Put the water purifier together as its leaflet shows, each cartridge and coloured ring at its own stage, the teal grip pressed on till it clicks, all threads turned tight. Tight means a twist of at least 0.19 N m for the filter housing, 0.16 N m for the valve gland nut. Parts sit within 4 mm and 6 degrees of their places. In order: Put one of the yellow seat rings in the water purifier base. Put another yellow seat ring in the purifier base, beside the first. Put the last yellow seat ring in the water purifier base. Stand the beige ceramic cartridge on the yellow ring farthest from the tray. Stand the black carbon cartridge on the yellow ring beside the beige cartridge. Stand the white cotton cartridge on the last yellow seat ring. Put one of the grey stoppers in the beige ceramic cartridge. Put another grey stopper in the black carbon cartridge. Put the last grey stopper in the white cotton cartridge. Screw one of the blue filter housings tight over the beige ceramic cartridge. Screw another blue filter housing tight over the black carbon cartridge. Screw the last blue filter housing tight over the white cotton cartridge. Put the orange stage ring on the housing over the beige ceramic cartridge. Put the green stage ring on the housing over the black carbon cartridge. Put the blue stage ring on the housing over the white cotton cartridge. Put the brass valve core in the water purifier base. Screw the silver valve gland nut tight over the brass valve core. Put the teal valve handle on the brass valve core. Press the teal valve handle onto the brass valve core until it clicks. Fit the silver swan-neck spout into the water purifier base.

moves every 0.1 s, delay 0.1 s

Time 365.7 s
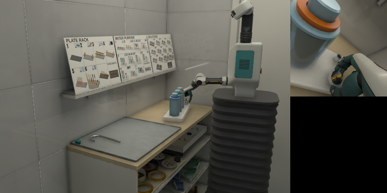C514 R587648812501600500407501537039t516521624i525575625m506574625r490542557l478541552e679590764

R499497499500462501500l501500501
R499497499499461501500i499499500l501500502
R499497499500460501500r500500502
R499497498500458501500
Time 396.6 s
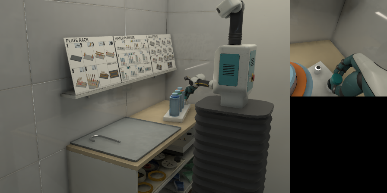C514 R586640812471595507490489599025t514526624i524565626m506566626r490543556l478542550e635592709

Rt500498500i500502500m500502500
Rt500496500i500504500m500504500
Rt500493499i500510499m500508499r500499501l500499501
Rt501491499i500510499m500509499r500499502l501497503
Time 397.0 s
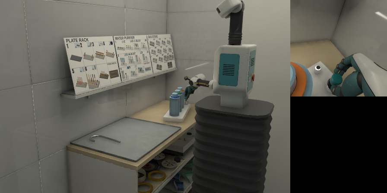C514 R586640812471595507490489599033t514522624i524570626m506570626r490543556l478541551e635592709

Rt501495500i500507500r500498506l500499504
Rt501499500i500502500m500503500r500499504l501499503
R500498498500500498500r500497504l501500506
R499498498499501494500r500498504
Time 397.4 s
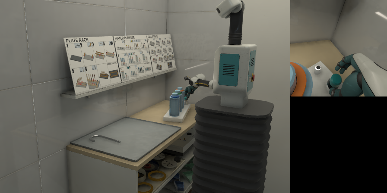C514 R587640812472596507490490599044t515517624i524576626m506576625r490541561l479539555e635592709

R498498499497501489500
R497498500496501485500l500500502
R497499500495501483500r500501501
R497499499496501484500r500501501
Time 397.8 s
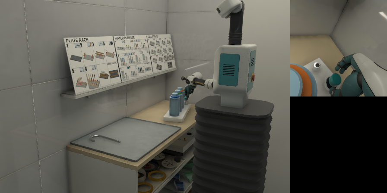C514 R586640812489599503490496599044t515518624i524576625m506576625r490539564l479539559e624590711

R497498498497500488500r500501501
Rr500501501
R501497498500500498500
Rr500500501
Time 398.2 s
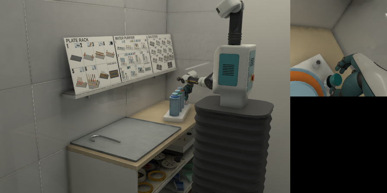C514 R586640812500600500490500599044t515518624i524576625m506576625r490540566l479539560e616587711

Rt500509500i500490500m500491500
Rt500512500i500488500m500488500
Ri500487500m500488500
Rt500509500i500494500m500495500
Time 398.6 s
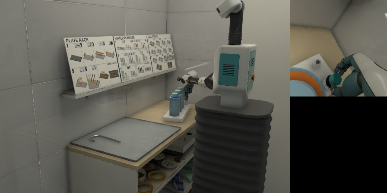C514 R586640812500600500490500600027t515525625i524566626m506567626r490540566l479539560e616587711

Rt500502499i499498499m500499499
Rt501510497i499495498m500497498r500500498l500500498
Rt502517495i498491497m500493497r500500497
Rt502520494i498490497m500492497l501500497
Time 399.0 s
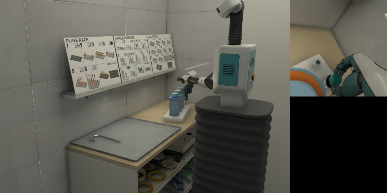C514 R586640812500600500490500600025t515526624i524566626m506566625r490540565l479539558e616587711

Rt502520494i498489497m499490497r500500497l501501497
Rr500500497
Rl500500498
Rr500500497l500500498
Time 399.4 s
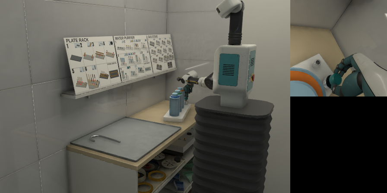C514 R586640812500600500490500600024t515527624i524566626m505566625r491540561l479540555e616587711

hold
Rt502522493i499488496m500490496r500500497l500501498
R501500498t504535486i498481493m500483492r499501498l500501498
R501502497t505543479i497476491m500479490
R500504497t505544478r500501499l500501498
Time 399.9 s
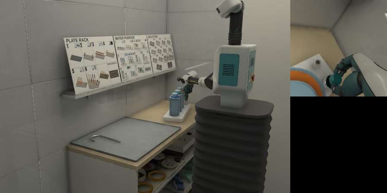C514 R586641812500600500490500600023t515527624i525564625m506565625r490541558l479541552e616587711

R500506497t506544478i495476491m499479490r500501499
R500508497i494477491m498478490
R500510497r500501499
R501513497
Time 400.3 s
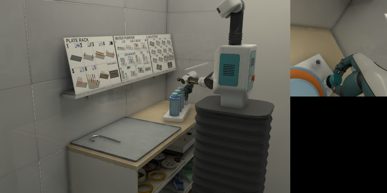C514 R586641812500600501490499599023t514527624i525564625m507565625r490542557l478542551e615586712

R501515497
R501516497r499501499
R500514497
R500514497
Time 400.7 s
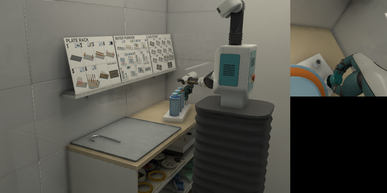C514 R586642812499600502490498599022t513527624i524563625m507564624r490542556l478542551e614585712

R499500501500500500500
hold
hold
hold
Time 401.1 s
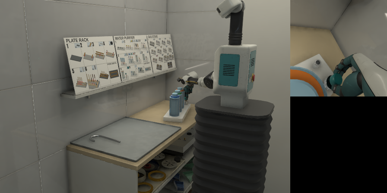C514 R586642813499600501490499599022t513526624i524562625m507563625r489543556l478542551e615586712

hold
hold
R500496499t506540482i497482493m498483492
R499493499t506536485i497484494m498485493
R500492499t505533487i497485494m498486493
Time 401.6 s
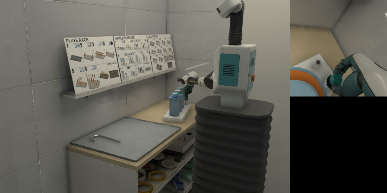C514 R586641813500600501490499599022t513526624i525562625m506564625r489543556l478542551e615586712

Rt505532488i497486495m499487494
Rt505530489i497487495m500488494
R500493499t505529490
Ri497487496m500488495
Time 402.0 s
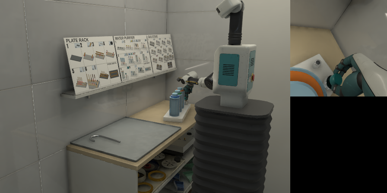C514 R586641812500600501490499600023t513526624i524563625m506564625r489543556l478542551e616587711

R501497497500500500500t504528491
hold
hold
hold
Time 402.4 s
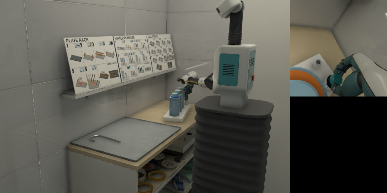C514 R586641812500600500490500599023t514526624i524564626m506565625r489543556l478542551e616587711

Rt503525492i498487496m499489495
Rt501512497i499494498m500495498
Rt500499500i500501500m500501500
Rt500497500i500503500m500503500
Rt500496500i500505500m500504500
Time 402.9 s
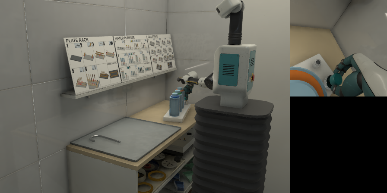C514 R586641812500600501490499600026t513524624i524565626m506566625r489543556l478542551e616587711

Rt501491500i500512500m500511500r500498502l500499501
Ri500510500m500509500r500498506l501498505
Rt501496500i500506500m500506500r500500505l500499504
Rr500500504l500499503
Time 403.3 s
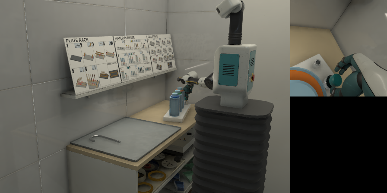C514 R586641812500600501490499600045t514516624i524576626m506576625r490540560l478540554e616587711

Rl500500502
Rt501499500i500502500m500502500r500500502
R502488497501501500500t500487500i500513500m500514500r500500502l501500502
R505476497501503501500t500476500i500525500m500525500r500500502
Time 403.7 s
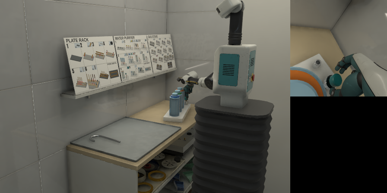C514 R586640812500600501490499600050t515514624i524579626m506579626r490541563l478540557e617587711

R515471492501508501500t500473499i499524500m500527500r500500502l500500502
R526475484501514502500r500500502l500500502
R529486471502518501500i500507498
R526494459502518502500i500503499r500499501
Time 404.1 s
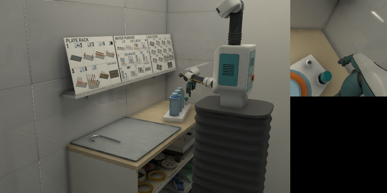C514 R594631807498600503507497600096t515489623i523603625m506606626r490541565l478540559e632592709

R520501449501517502500
R517504445500516501500
R514507444499515501500
R513509443499515501500
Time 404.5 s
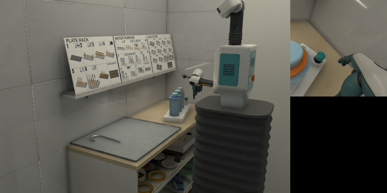C514 R601633787497600506529495596096t515488623i524606624m506606626r490540566l478540559e654595703

R512509443500514501500
R511509443500514501500
R510510443500514501500
R509510443499514501500
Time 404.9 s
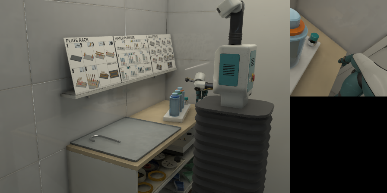C514 R606637765496600508547495588096t515488623i524606624m506606626r490540566l478540559e665597696

R509510444499513500500
R508510445499512500500
R507510452500511500500
R505508461500509500500
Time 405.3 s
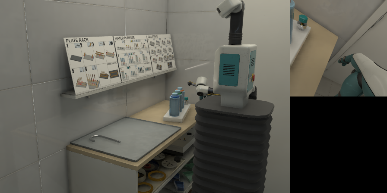C514 R610641744497600508561495579096t515488623i524606624m506606626r490540566l478540559e667606682

R502505475499506500500
R500502488
hold
R499499500500500500500
